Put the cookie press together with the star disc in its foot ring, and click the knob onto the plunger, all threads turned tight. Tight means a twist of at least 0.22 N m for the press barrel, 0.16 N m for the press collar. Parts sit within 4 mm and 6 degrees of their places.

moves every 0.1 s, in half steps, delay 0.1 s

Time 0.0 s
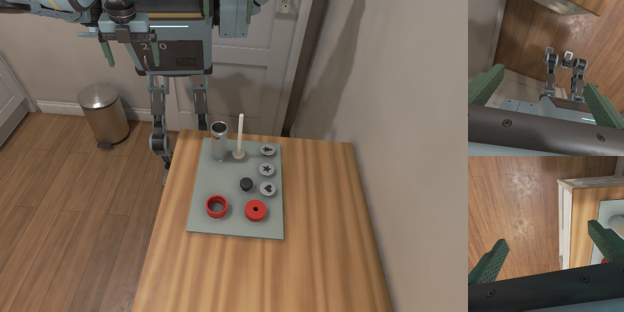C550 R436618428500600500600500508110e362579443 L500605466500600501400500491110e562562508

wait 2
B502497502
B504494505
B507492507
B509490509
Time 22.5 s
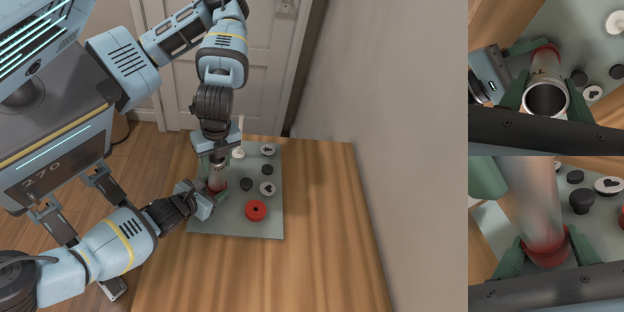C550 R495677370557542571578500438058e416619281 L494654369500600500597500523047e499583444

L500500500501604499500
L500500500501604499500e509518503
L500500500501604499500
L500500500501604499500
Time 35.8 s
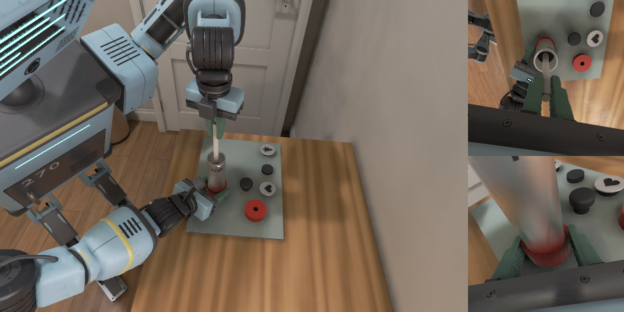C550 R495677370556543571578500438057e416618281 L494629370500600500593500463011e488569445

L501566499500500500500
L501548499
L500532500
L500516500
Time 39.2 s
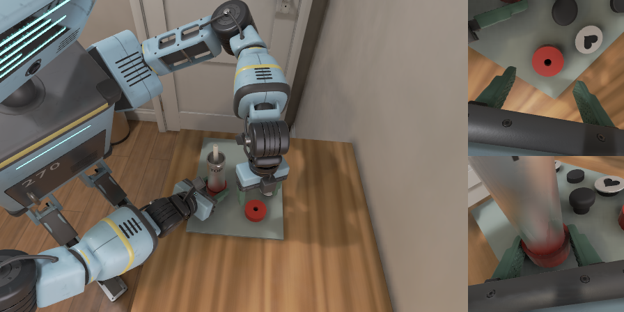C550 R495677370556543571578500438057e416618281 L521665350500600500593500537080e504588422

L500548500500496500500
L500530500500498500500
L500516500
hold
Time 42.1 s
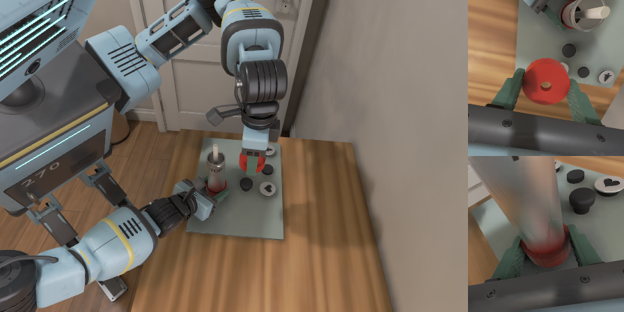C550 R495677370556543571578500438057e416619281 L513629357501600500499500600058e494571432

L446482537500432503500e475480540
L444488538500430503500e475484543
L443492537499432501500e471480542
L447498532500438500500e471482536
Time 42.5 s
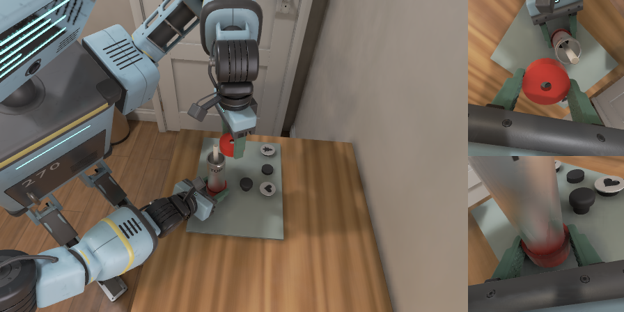C550 R495677370556543571578500438057e416618281 L501626365500600499451501587058e488566441

L455508529501448501500
L475518518501468501500
L492520506
L500516500500498500500
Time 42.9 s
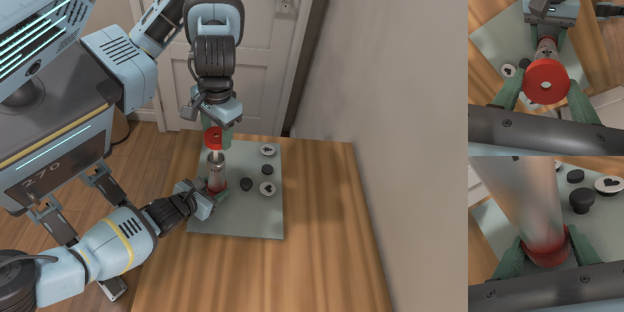C550 R495677370556543571578500438057e416618281 L494629369500600500430500572058e485565445

L500506500
hold
hold
L499510499
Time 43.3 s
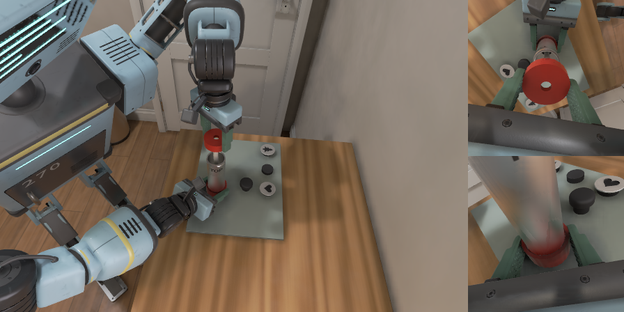C550 R495677370556543571578500438057e416618281 L494630369500600500430500572058e485565445

L496522496
L497530497
L501534499
L500540500
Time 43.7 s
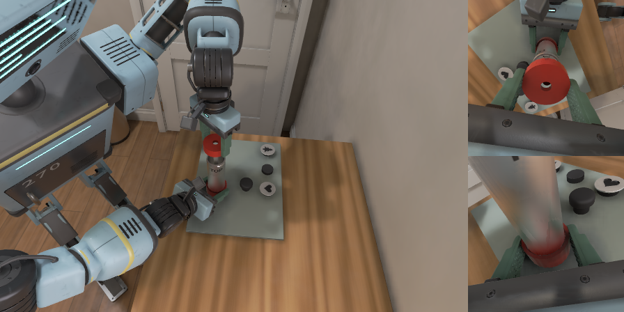C550 R495677370556543571578500438057e416618281 L494635369500600500430500572058e486566444

L500544500
L500536500
L500526500e513512498
L500516500e511510500
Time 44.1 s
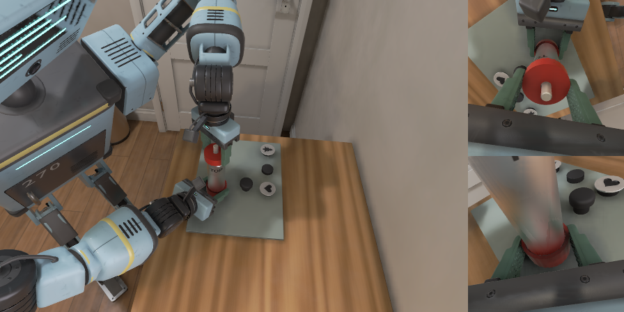C550 R495677370556543571578500438057e416618281 L494643369500600500430500572058e488568442

L500512500500504500500e506506500
L500508500500526500500
L500504500500552500500
L500504500500580500500
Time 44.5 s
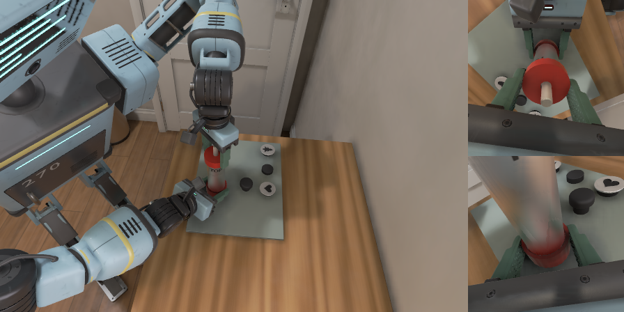C550 R495677370557543571578500438057e416618281 L494644369500600501445500584058e490570443

L500504500500598500500
L500504500500606500500e523532508
L500504500500608500500
L500504500500610500500
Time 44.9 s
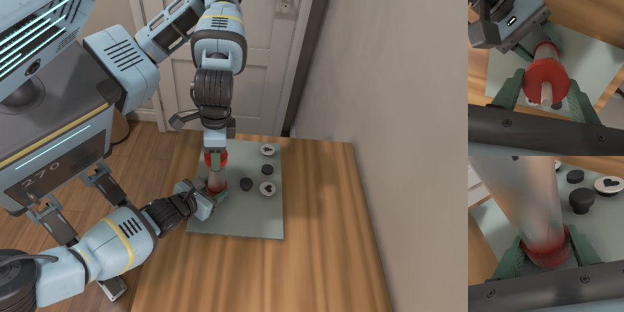C550 R495677370556543571578500438057e416618281 L494645369500600500517500599058e494575444

L499504499500608500500
L499504499499608499500e514528505
L500504500499608499500
L500504500500608500500
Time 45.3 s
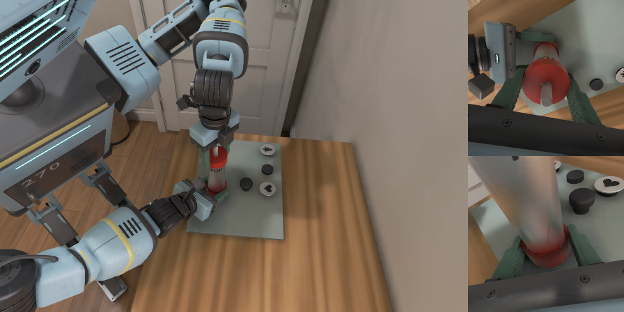C550 R495677370557543571578500438057e416618281 L494645369500600500583500556058e497580445

L500504500500608500500
L500504500500610500500e513524504
L500504500499610499500
L500504500499608499500
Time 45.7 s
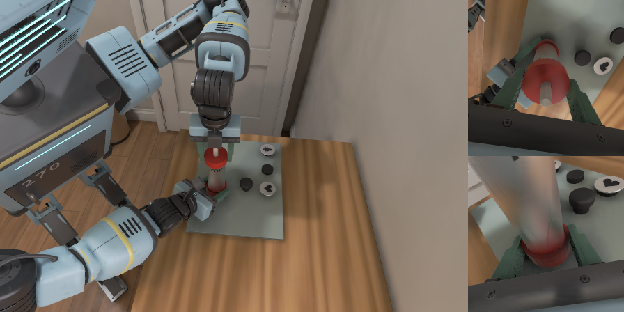C550 R495677370556543571578500438057e416618281 L494645369500600500598500480058e499584445

L500504500499608499500e510522501
L501504499499608499500
L501504499499608499500
L500504497499608499500
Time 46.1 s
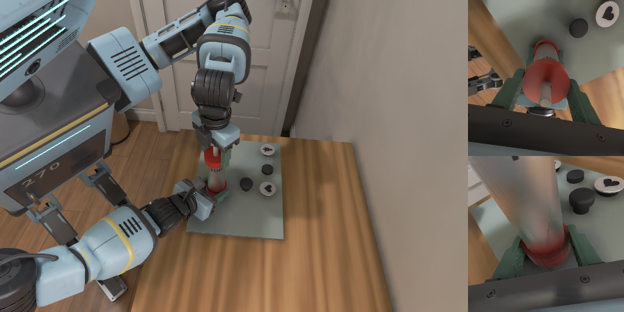C550 R495677370556543571578500438057e416618281 L494645369499600501554501416058e500587445

L500504497499608499500e509520503
L501504499499608499500
L501504499497610500500
L499504499497610500500
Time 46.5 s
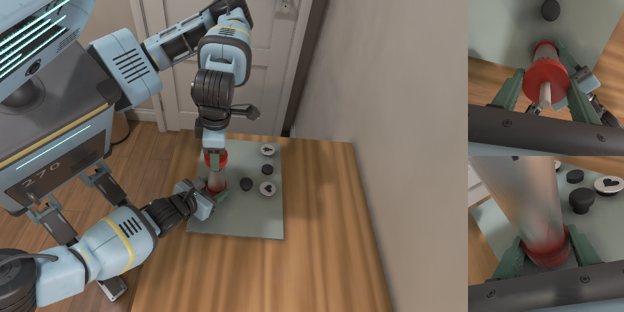C550 R495677370556543571578500438057e416618281 L494645369499600501478501403058e502590444

L499504499499608499500e507518504
L499504499497608500500
L500504497497606500500
L500504497497588500500
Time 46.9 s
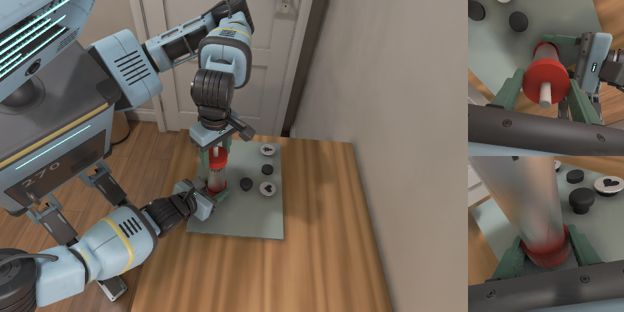C550 R495677370556543571578500438057e416618281 L494645369500600501415501447058e503593444

L499504499497566500500e504514501
L499504499497538500500
hold
hold
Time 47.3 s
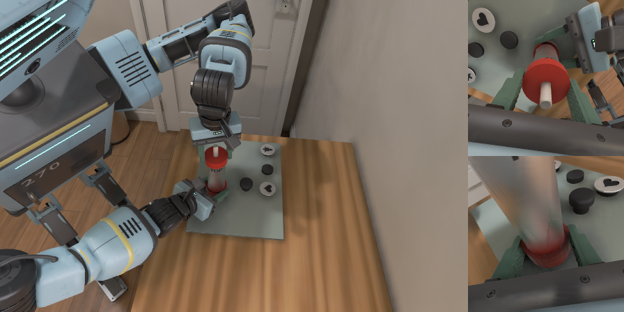C550 R495677370556543571578500438057e416618281 L494645369501600500403501476058e503594444

L500500500500500500500
hold
hold
hold
L499502499499476501510
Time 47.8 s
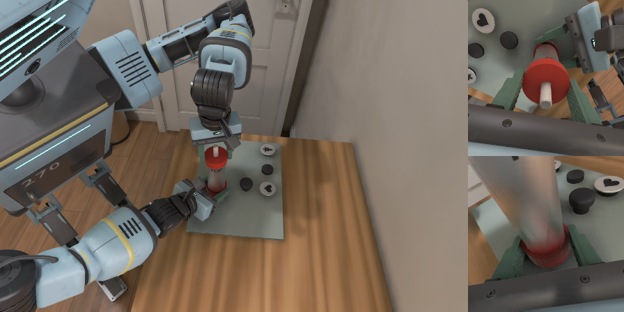C550 R495677370556543571578500438057e416618281 L494645369500600501403501476057e503594444

L499504499499448501500
L499502499499422501500
L500500500499406501500e497494500
L500500500500400500500
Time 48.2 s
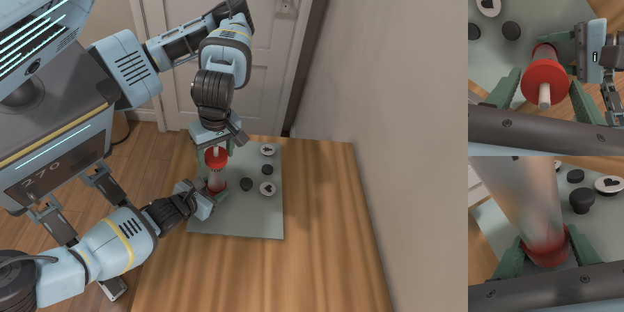C550 R495677370556543571578500438057e416619281 L494646369500600500423500437068e503593445

L500500500500398500500
L500500500499398501500
L500500500499398501500e496492502
L500500500499398501500
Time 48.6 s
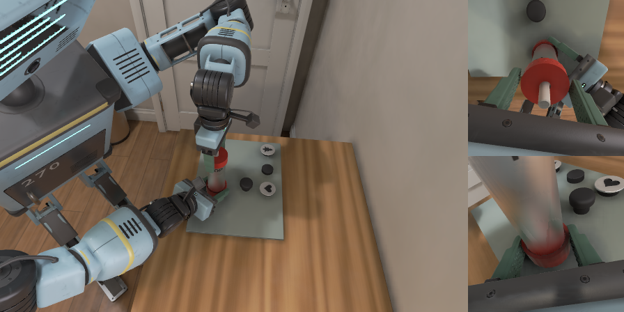C550 R495677370556543571578500438057e416619281 L494646369500600500487500401068e502590445

L500500500500398500500
L500498500500398500500e496488499
L500500500500398503500
L503500500499398501500
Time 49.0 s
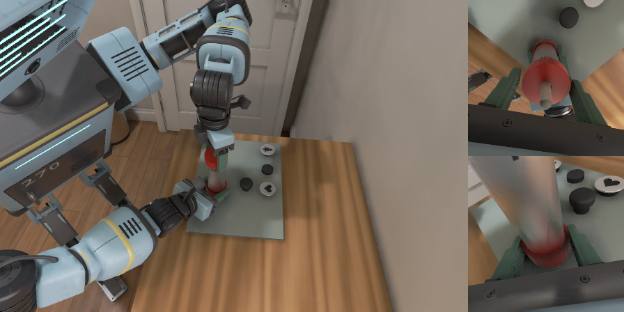C550 R495677370556543571578500438057e416619281 L494646369500600500559500420068e500587445

L500500500500398500500
L500500500500398500500e494488500
L500500500499398501500
L500500500499398501500
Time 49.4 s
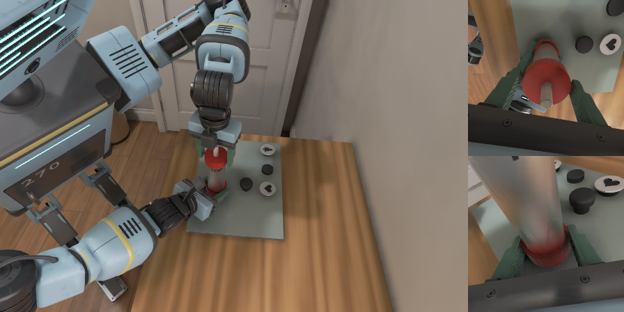C550 R495677370556543571578500438057e416619281 L494646369500600500599500483068e499584445

L500500500500398500500
L500500500500398500500e491486497
L500500500500402500500
L500500500499418501500
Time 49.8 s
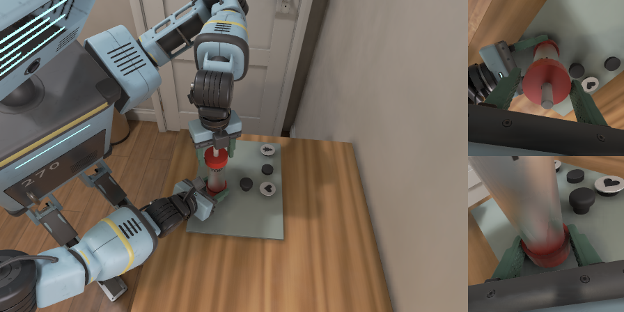C550 R495677370556543571578500438057e416619281 L494646369500600500583500555068e497580444

L500498500500442500480
L500500500500492500500
L500500500500542500500
L500500500500580500500e513522504
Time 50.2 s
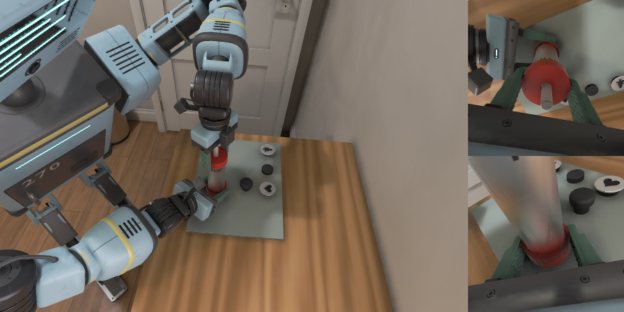C550 R495677370556543571578500438057e416618281 L494646369500600500567500574057e496579444

L500500500500600500500
L500502500500606500500
L500500500500606500500
L500500500500608500500e510520501
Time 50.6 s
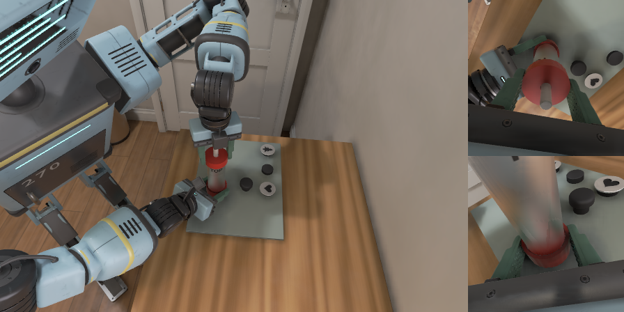C550 R495677370556543571578500438057e416618281 L494646369500600500599500511057e498583445

L500502500499608499500
L500502500499606499500
L499500499500606497500e508518500
L500502497500608497500
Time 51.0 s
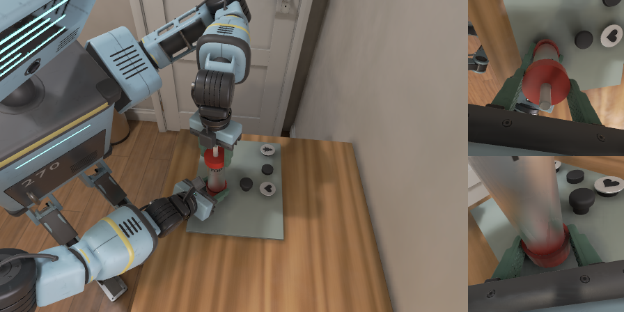C550 R495677370557543571578499438057e416618281 L494646369499600500577501437057e500587445

L501502499499608499500
L501502499499608499500
L500502500499608499500e507516501
L499502499499606499500
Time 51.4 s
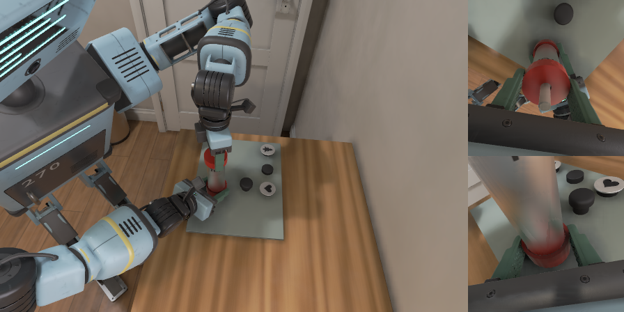C550 R495677370557543570578499438057e416618281 L494646369500600501508501400057e502590444

L499502499497606500500
L499502499497608500500e506518503
L499500499499608501500
L499500499499608501500
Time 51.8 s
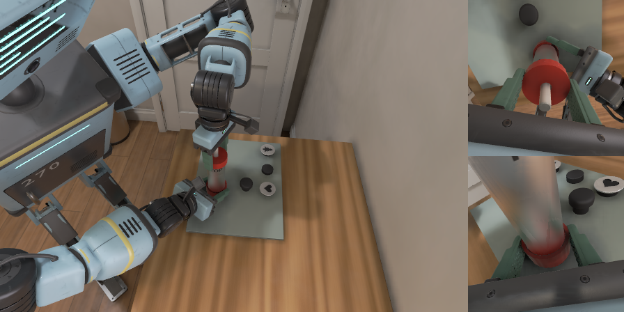C550 R495677370557543570578500438057e416618281 L494646369501600501434501425057e503593444

L499500499499604501500e504514501
L499500499500586500500
L499500499500564500500
L500500500499536501500
